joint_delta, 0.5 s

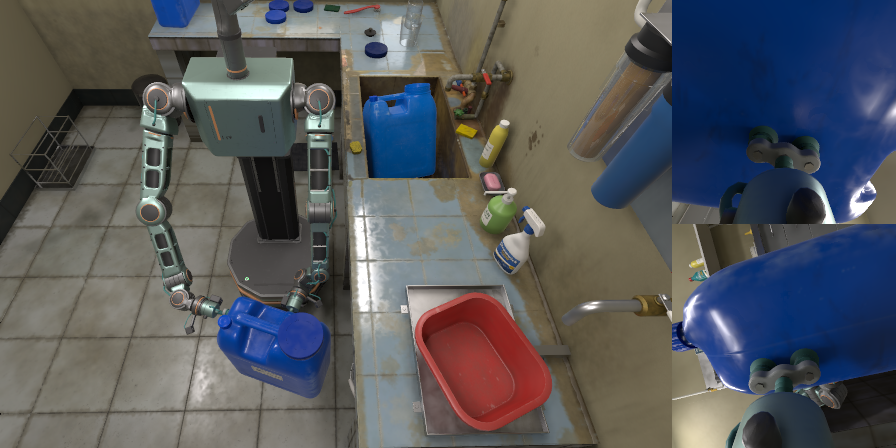R joints 43 16 83 35 -35 -52 -15, 604 -54 814, 32 95 0, -2 0 -100, 0. L joints 43 0 1 25 -49 63 44, 599 119 724, 94 -33 1, 0 2 100, 0. Torso joints 786. Camera 1097 269 2039, -58 2 -81, 2 100 2

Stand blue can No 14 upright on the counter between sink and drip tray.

R490480514457500471491500 L477495499455537491533500 T534
